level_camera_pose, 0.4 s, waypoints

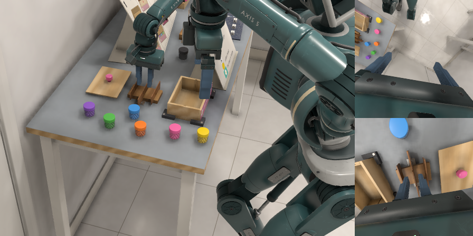R -56 962 1329, -1 100 0, -96 -1 28, 24. L 81 584 839, 0 100 0, 5 0 -100, 110. Base. Camera 1024, 3 64 77, 100 -5 0
R486740582499600500404499528024 L520646460500600500505500400110 B500500500

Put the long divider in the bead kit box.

R486748582499600500404499528024
